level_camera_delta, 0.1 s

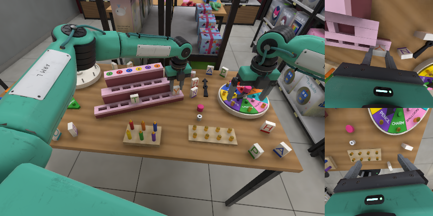R 307 407 421, 0 100 0, 100 0 2, 110. L 67 513 598, -2 100 1, 96 2 27, 37. Base. Camera 1391, 0 74 67, 100 0 0

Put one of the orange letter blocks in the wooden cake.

R500500500500500500500 L501504500500500500491
